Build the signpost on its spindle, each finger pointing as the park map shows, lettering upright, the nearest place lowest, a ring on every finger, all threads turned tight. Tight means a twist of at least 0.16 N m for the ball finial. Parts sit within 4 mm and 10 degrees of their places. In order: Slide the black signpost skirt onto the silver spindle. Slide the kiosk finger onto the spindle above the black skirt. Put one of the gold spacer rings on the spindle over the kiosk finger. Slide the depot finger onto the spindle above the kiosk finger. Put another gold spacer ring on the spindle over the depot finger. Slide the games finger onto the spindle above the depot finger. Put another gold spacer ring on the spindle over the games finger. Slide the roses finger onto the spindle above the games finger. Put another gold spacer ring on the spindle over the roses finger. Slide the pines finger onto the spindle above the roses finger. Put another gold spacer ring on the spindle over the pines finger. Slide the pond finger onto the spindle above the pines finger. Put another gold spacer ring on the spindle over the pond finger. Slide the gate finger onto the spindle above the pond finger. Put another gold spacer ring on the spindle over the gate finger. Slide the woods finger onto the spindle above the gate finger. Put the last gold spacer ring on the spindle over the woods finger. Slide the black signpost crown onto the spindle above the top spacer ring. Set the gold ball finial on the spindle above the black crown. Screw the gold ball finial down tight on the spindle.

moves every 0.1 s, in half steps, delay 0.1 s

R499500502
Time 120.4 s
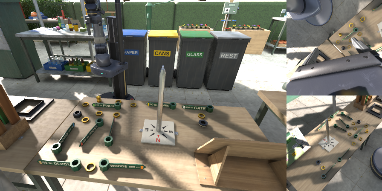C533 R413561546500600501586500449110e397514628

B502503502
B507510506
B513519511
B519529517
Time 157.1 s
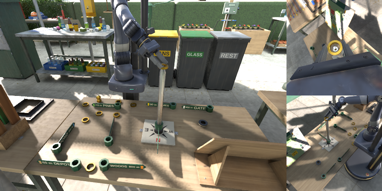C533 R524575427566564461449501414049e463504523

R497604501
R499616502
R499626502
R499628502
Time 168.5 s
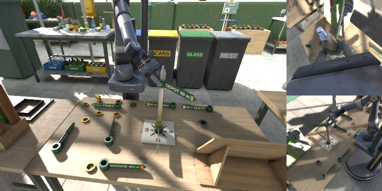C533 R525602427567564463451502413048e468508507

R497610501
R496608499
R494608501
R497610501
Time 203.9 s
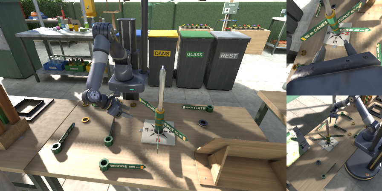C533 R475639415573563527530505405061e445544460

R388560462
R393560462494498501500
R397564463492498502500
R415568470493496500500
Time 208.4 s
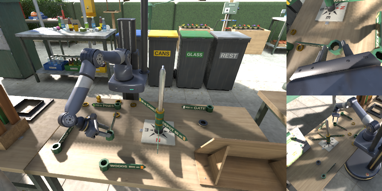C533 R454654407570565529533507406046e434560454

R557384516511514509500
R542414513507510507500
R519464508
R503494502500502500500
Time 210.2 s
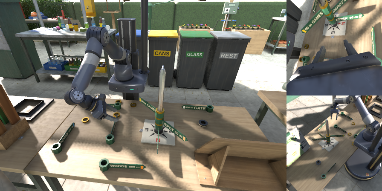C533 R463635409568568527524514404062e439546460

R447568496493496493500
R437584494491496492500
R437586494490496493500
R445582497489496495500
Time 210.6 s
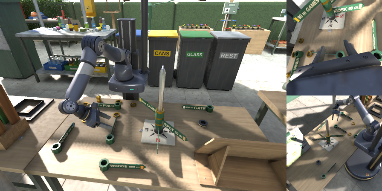C533 R451651408571565525527508404062e430561455

R460570499489496495500
R478550500493496496500
R493532503497496498500
R501512503
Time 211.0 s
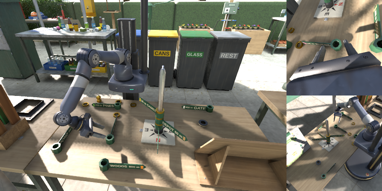C533 R443665407573564524530501405062e425572453

hold
hold
R517506507
R531516511500498500500
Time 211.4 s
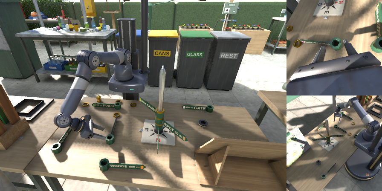C533 R444666408573564524531500405062e426572452

R529540510
R519562508
R509556504
R505538503
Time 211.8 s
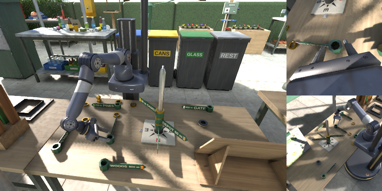C533 R449676410573564525532501405062e428578450

R502518501
hold
R499498502
R499498502500500500473
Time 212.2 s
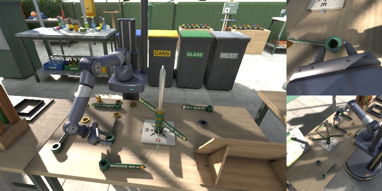C533 R450680410573564525532501405062e428580450

hold
hold
hold
hold
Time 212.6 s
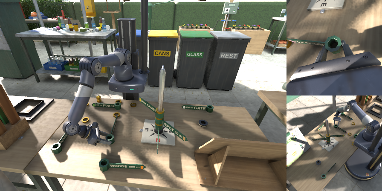C533 R450680410573564524532500405048e427580450

hold
R501480503
R501456503
R506418502503502499500
R516388506506506499500
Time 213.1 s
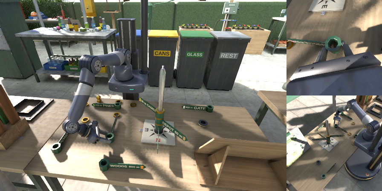C533 R450674410573564524531501405048e428572451

R529374507507508500500
R540374512509510501500
R546376514509512504500
R549374513508514506500
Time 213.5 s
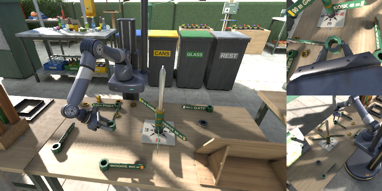C533 R457647411573564522524506403048e435549459

R553376514506514506500
R554382517502512504500
R555382518501512506500
R558384517500514507500
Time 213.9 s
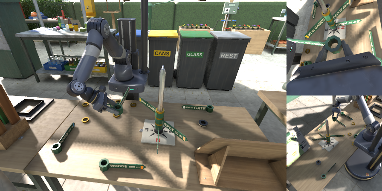C533 R469621414572567517514510401048e444529473

R563384518496516507500
R563386520493516507500
R565388522491518506500
R569392522489520505500
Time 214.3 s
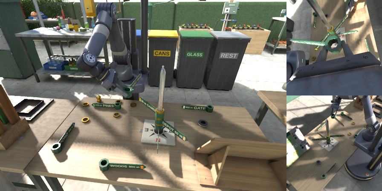C533 R483597418569572505501507400048e454514492

R574394523487522501500
R578394520486526500500
R585402520486532496500
R591416522488536489500
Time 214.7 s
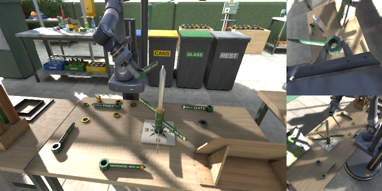C533 R500574422566573485481497402048e460505515

R594444524494538484500
R588470523502536482500
R564492516506526484500
R538504511507516490500
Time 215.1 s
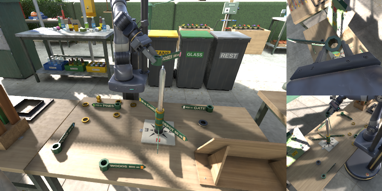C533 R519564427566566465455497411048e461504528

R516506506
hold
R497498501
hold
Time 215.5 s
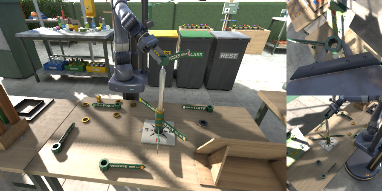C533 R523565428566565463451501413048e461504528

R499498502499500497500
hold
hold
hold
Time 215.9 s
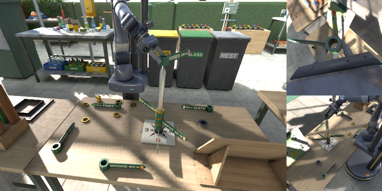C533 R523565428567565463451501413048e461504528

hold
R497496501
R496498499
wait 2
R499496502
hold
R499504502
R499520504
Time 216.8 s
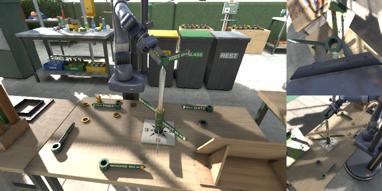C533 R523566428567565463451501413048e461504528

R499536504498502499500
R499546502
R499556502
R499564502
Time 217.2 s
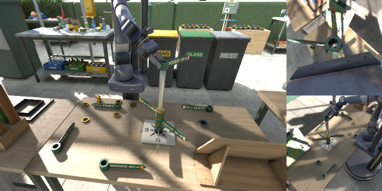C533 R523575428567564462450500413048e462504525

R496576502
R496596502
R497606501501500498500
R499608502
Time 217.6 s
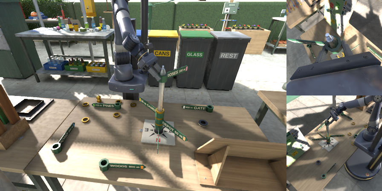C533 R523594428567564462450500413048e465506514

R498612503
R498612503
R496604502
R497600501
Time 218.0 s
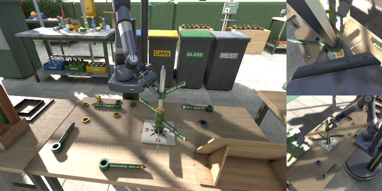C533 R523619428566565462450501413048e471513495

R497580501
R498550503
R498526503500500500514
R499508502
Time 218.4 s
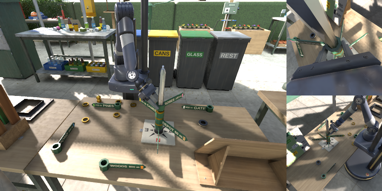C533 R523635429566565462450501413048e474520484

hold
hold
hold
hold
R489486505
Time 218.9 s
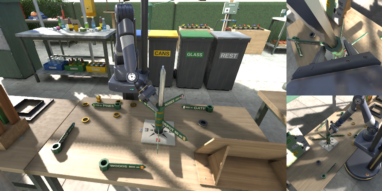C533 R523635429566565463450501413062e474520484

R477470513
R456452526
R438446536500498500500
R426464542496484499500
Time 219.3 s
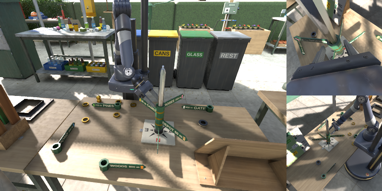C533 R514626433567565463451501413062e467513494

R421496543494472498503
R411526544499470502500
R400546546504474505500
R397556547507480507500
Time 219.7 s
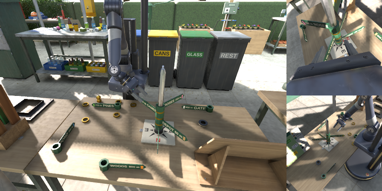C533 R495630443572565476469499405065e455514491

R394558547507484507500
R395556546507486507500
R395556546506488506500
R396558548505490503500
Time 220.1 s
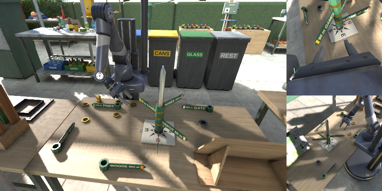C533 R472642453572569486479503402065e440521484

R397558549506492502500
R404562551503490499500
R411566554499488497500
R432570548496484495500
